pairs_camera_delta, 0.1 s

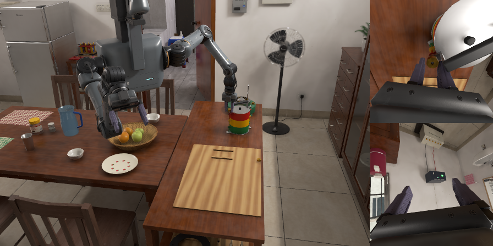R -186 6 1140, 37 86 -34, 89 -23 38, 94. L 304 -90 2233, 4 89 46, 94 12 -31, 30. Base. Camera 1144, -3 -89 -46

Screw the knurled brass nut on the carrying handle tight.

R: position x=+0 y=+0 z=+0 | L: position x=+0 y=+0 z=+0 rotation rx=+0.1 ry=+1.8 rz=+0.9 grip=-30 | base forward=+0 left=+0 turn_left=+0.0
